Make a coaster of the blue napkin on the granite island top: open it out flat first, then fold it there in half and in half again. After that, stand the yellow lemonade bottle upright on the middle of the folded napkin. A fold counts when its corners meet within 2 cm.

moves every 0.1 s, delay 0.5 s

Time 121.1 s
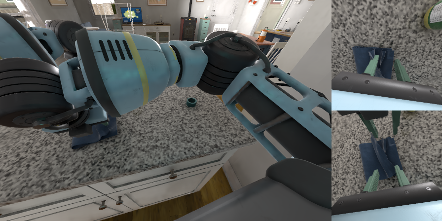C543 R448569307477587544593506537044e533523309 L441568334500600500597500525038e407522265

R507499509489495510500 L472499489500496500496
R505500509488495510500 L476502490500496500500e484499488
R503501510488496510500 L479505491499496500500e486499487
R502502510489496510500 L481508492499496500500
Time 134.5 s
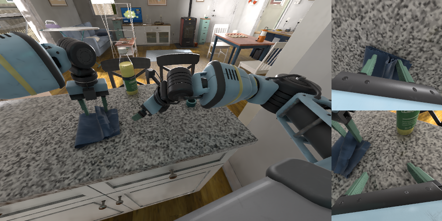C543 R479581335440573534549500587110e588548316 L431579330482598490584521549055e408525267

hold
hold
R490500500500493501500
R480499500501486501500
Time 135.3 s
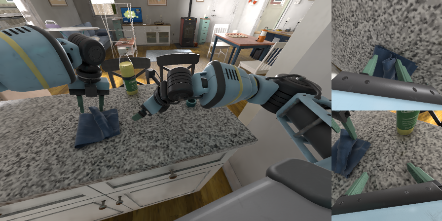C543 R477581335439573531546500589110e587548316 L429576329471594483581534548050e412524269

R489499500501491501500e493474501
hold
hold
hold
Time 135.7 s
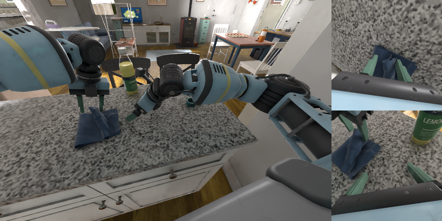C543 R466580334432572515522500598110e579548318 L429576329471594483581534548050e412524268

hold
hold
hold
hold
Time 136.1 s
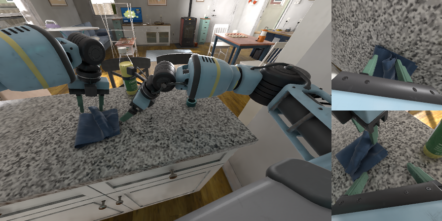C543 R463580334430571510514500599110e577541318 L429576329471594483581534548050e412524269

hold
L502499500500500500504
L505497500500500500508
L505493498501498499500
L503491496502497497500
L500493497
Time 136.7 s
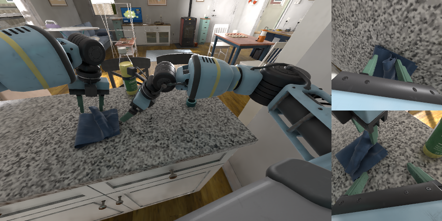C543 R463580334430571510514500599110e577541318 L429576329471594483581534548050e412523268

L499498499500499499500
hold
L501500500
hold
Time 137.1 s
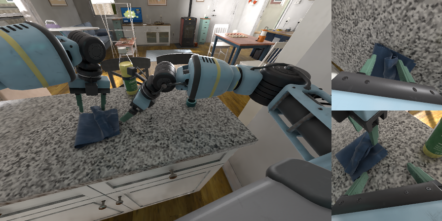C543 R463580334430571510514500599110e577541318 L430574328474595484580531551058e411522268

hold
L501502502502503496503
L502503504505507493500
L501504505506508491500
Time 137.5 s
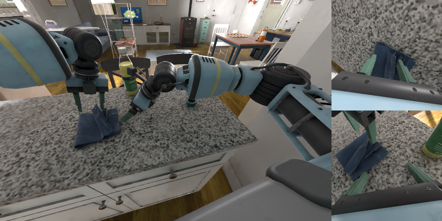C543 R463580334430571510514500599110e577541318 L431573327474595483580531551058e411522268

L501505505505508491500e486503493
L501506504504507491500e488502494
L501505503504506492500
L500505503503506492500
L500505502503506493500
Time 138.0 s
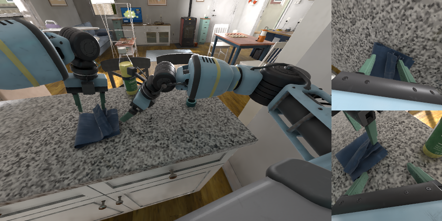C543 R463580334430571510514500599110e577541318 L431574329481598490586521546061e407523265

L499507501502504495500
L500507501502503496500
L499508500
L498507500
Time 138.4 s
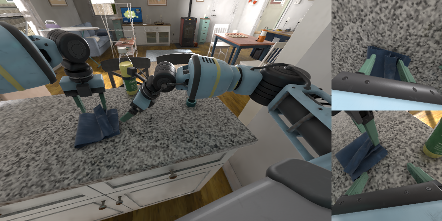C543 R463580334430571510514500599110e577541318 L432577330493600497592508538061e401525263

L497506499
L496505499
L497504499500500500497
L499501499500500500496
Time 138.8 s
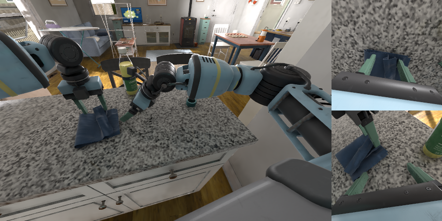C543 R463580334430571510514500599110e577541318 L431580331499600500594501533061e398527261

L500500500
L500500500500500500503
hold
L500500500
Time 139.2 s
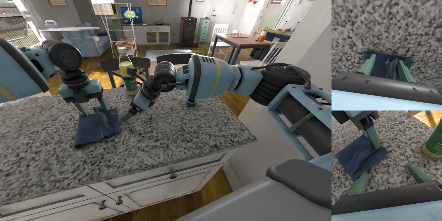C543 R463580334430571510514500599110e577541318 L430582330499600500594501533058e397529261

hold
hold
L499501500
L498503499
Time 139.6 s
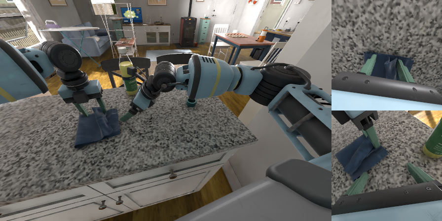C543 R463580334430571510514500599110e577541318 L430582330499600500594501533060e397529261

L497504499
L497504499
L497504499
L498504499
L499503500
hold
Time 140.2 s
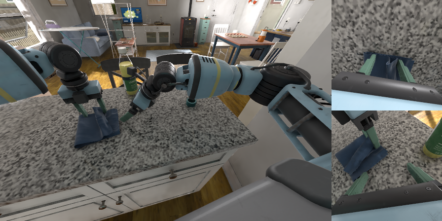C543 R463580334430571510514500599110e577541318 L429583330499600500594501533060e396529260

hold
L501502500500500500506
L502502501500500500512
L503502501
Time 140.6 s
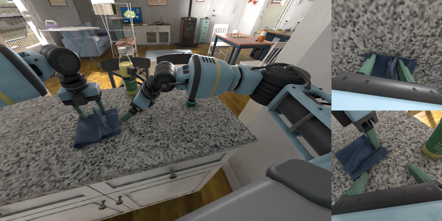C543 R463580334430571510514500599110e577541318 L428584330499600500594501533060e396530260

L504502502499500500506
L505502502
L505502502500500500506
L503502501
L502502501
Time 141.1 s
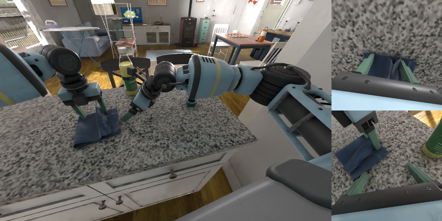C543 R463580334430571510514500599110e577541318 L429584330499600500594501533072e396530260

hold
hold
hold
L501502500500500500505
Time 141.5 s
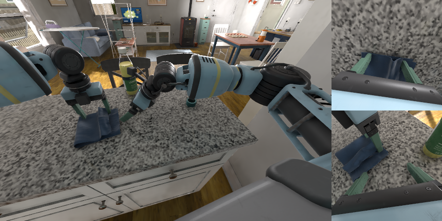C543 R463580334430571510514500599110e577541318 L431584331499600500594501533084e397530262

L503502501500500500510
L503502502
L503502502500500499505
L504502501
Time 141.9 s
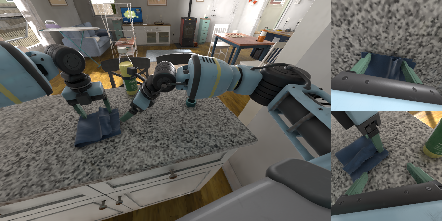C543 R463580334430571510514500599110e577541318 L431584331499600500594501533085e398530262

L504502501500500500504
L504502501
L502502501
hold
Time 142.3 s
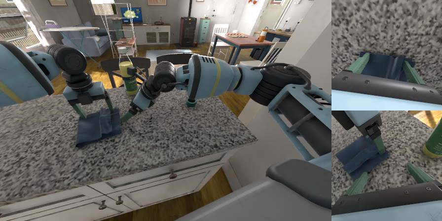C543 R463580334430571510514500599110e577541318 L432584331499600500594501533099e398530262

hold
hold
R500496495499507498493
R501492489498514497485
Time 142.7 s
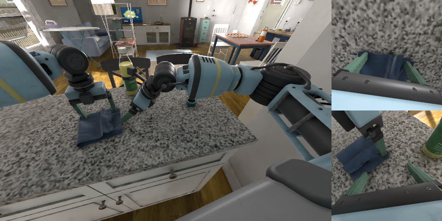C543 R463580334430571510514500599110e577541318 L433584331499600500594501533103e399530263

R501489484499517497500 L500503500
R501488483499517497477
R500487483498517497500
R500488483498518497483
R499492483498518497500
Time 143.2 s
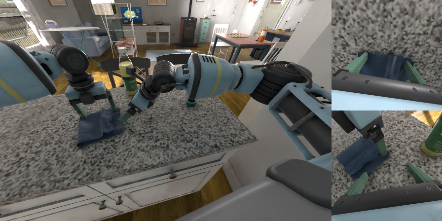C543 R463578332433573516524501597110e576538318 L433584331499600500594501533103e399530263

R498494485499518497495 L501504500
R495497486498517497500
R491500486497516497495
R486502486497515498500e465489494
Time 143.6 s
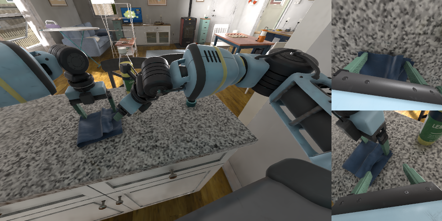C543 R464572324444576533551501586080e571531318 L433584331499600500594501533103e399530263

R483502485497515498495
R480502484497516498500
R479501484497516498495
R479501486497516498500
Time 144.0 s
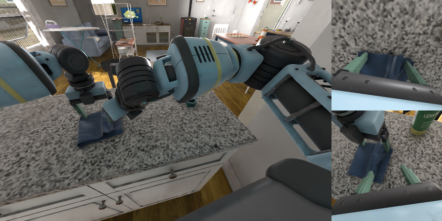C543 R461571317457579543571500571070e560526317 L433584332499600500594501534103e399530263

R480501487497515498500
R483502489497515498500
R488501491497514498500
R493501495498509499500
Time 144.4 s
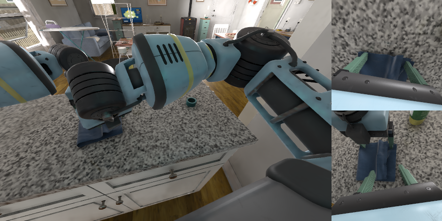C543 R454572312469582548584501554060e542522312 L433584331499600500594501534103e399530263

hold
hold
hold
hold
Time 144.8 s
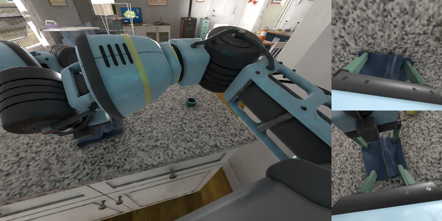C543 R446572306483585550595500532060e528522306 L433584331499600500594501533103e399530263

hold
R500500501
R500500502
hold
hold
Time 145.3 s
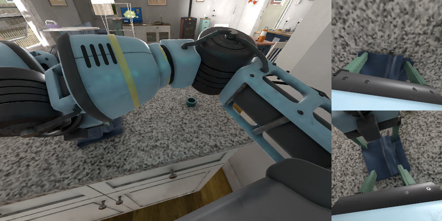C543 R446572306484585550595500531060e526522305 L433584331499600500594501533103e399530263

hold
R500512501
R500522502
R500523502
R499517501
R499511500
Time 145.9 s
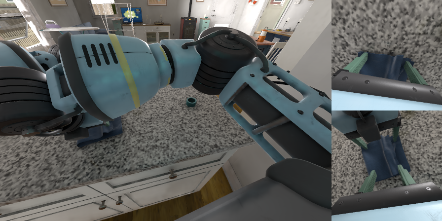C543 R446572307484585550595500531060e526522305 L433584331499600500594501533103e399530263

R500507500
R500504500
hold
R500503500
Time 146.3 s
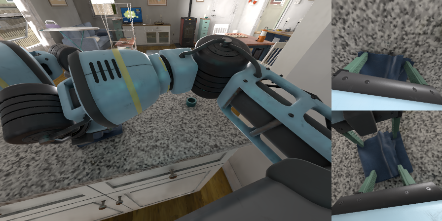C543 R446581307484585550595500531060e526526306 L433584331499600500594501533103e399530263

hold
hold
R501502501499500500504
R502502501499500500509
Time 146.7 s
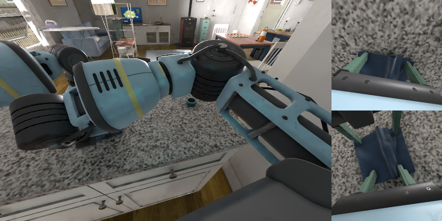C543 R446583307484585550595500531060e526527307 L433584332499600500594501533103e399530263

R503502502
R504502502500500500513
R504502502
R504502502500501500518
R503502502
hold
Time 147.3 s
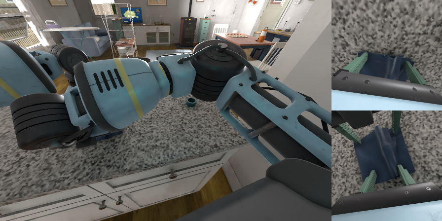C543 R446582307484585550595500531060e526527307 L433584332499600500594501533103e399530263

hold
hold
hold
R502493500501500500500
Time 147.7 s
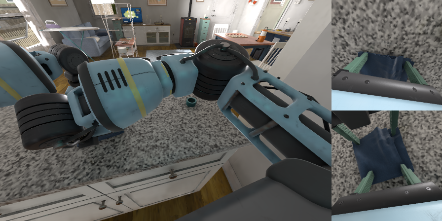C543 R447582308484585550595500531078e527527307 L433584331499600500594501534103e399530263

R503484499503499501490
R504480497503496502490
R505481495503493501497
R507484496504491501500
R509488498504490502496
R511492502503489502500
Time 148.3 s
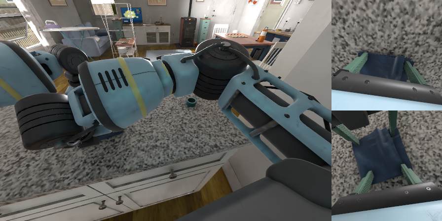C543 R448579307483584552595500532073e528525307 L433584331499600500594501534103e399530263

R512496506503487502491
R513498510503486502500
R514499512503486502495
R514499513503486503500
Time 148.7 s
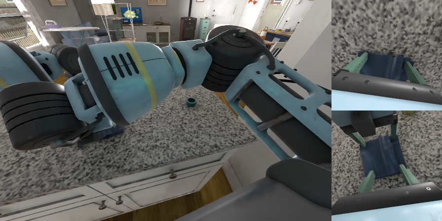C543 R451572306474580554590500543070e534520309 L433584331499600500594501534103e399530263

R512500514503486503500
R509500513503486502500
R505500512503486502494
R500502512502484502500
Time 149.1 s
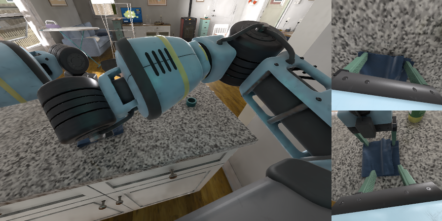C543 R457571309461577551580500560056e547521313 L433584331499600500594501534103e399530263

R497505512501482502500
R495507513501482502500e519508502
R495509514501481501500e517510502
R495510515501481501500e513512502 Le500500499
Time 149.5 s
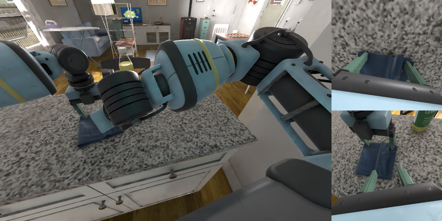C543 R461571314448573544565500576050e561524316 L433584331499600500594501534103e399530263

R495511514500481501500e510513503
R495510512500481501500e506511502
R495506509501483502500
R498505505501489501500
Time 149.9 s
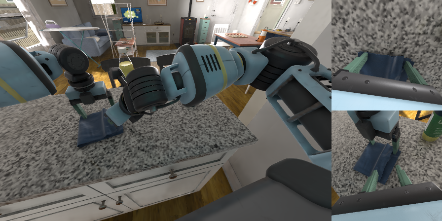C543 R459574319436571529542500591050e569529317 L433585332499600500594501534103e399530263

hold
hold
hold
hold
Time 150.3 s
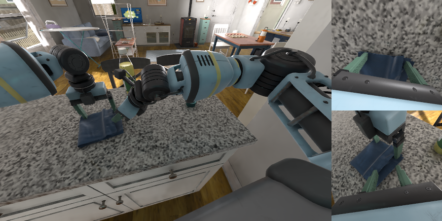C543 R457577324430570513518500598050e572534318 L433584332499600500594501533103e399530263

R500501500
hold
R500501500
R500501500
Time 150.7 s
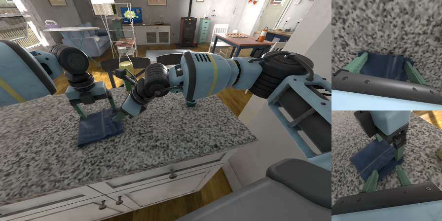C543 R457578324429570509512500599050e572534318 L433584331499600500594501533103e399529263

R500501500
hold
R500501501500500500477
R499502503500502500500
R497503505500505500460
R496503506500506500474
R496504507500505500500
R497507506500503500500
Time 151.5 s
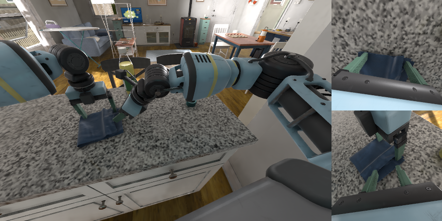C543 R457578324429570509512500599047e572534318 L433584332499600500594501533103e399529263

R497509504
R498508502
R500506501
R500505500
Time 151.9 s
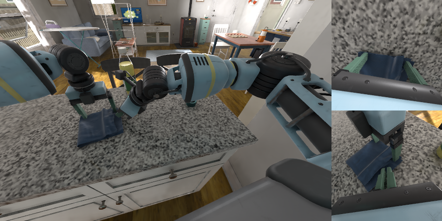C543 R456579327430570514519500598003e571535318 L433584332499600500594501533103e399529263

R500504500
R500504500499500499497
hold
R500504500500500499506
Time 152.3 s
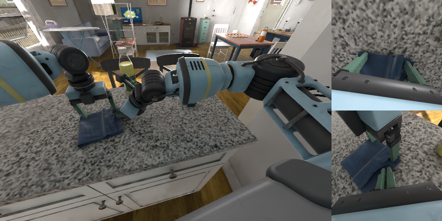C543 R455582328430569515520500598004e570536318 L433584331499600500594501533103e399529263

hold
hold
R500504500
hold
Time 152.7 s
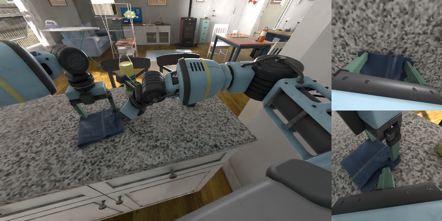C543 R455583328430570515520500598000e570537319 L433584332499600501594501533103e399529263

hold
L500502500499500500500
L500500500498500502500
L500500500498500503500
L500499500499500503508
L500500501
hold
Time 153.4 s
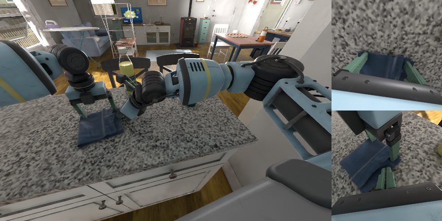C543 R455582328430569515520499598002e570536319 L433584332499600500594501534103e399529263

L502501502
L502501502
L503501502
L503501502
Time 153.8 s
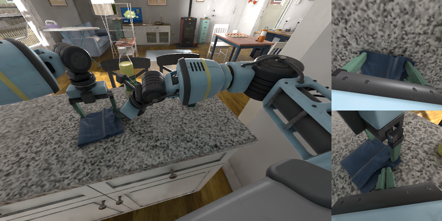C543 R455582328430569515520499598002e570536318 L433583332495600499594505533110e401529264

L503501502
L503501502
hold
hold
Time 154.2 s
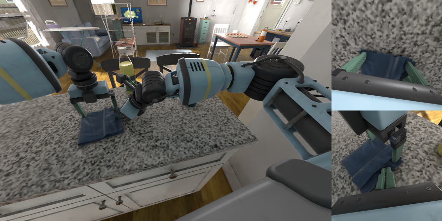C543 R455582327430569515520499598002e570536318 L434583332495600499594505533110e402529264

hold
R502496500 L500494501
R506489500499500500540 L500487501500501500490
R517486503500500500540e517490498 L504483505500507499490
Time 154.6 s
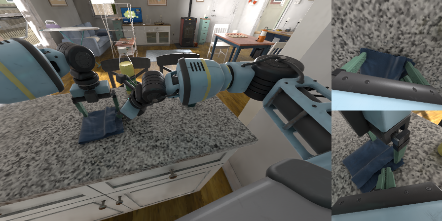C543 R455582328430569515520499598002e570536318 L436583333495600499594505533110e403529265

R527491505500500500540e526492497 L507485508500512498460e509494503
R528496508500500500540 L506492508501513498460e506496502
R521500509500500500540 L503499506501511498460
R515504507500500499540 L500506503500510498460
R511502506500500500540 L500504503500509498474
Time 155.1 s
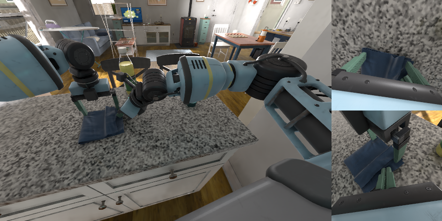C543 R459579328430570515520500598016e573534318 L436579333496600499595504530100e404527265

R507501504500500500536 L500503501500505499500
R502501501
hold
hold
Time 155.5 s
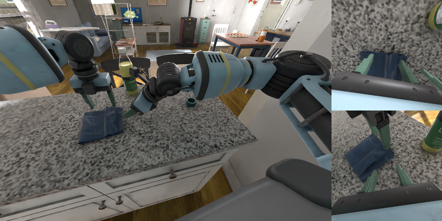C543 R467579331430570515521500598066e583534316 L438577336499600500599501514057e406527266

L501503500500500502496
L502507499500500504500
L503509498500500505500
L503509499500500505500
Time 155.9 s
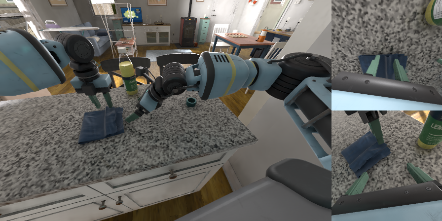C543 R470579332430570515521500598110e584535316 L438578336500600500600500508038e406528267

L502508500
L501506500499500501500
L499504500
L500503500500500500495
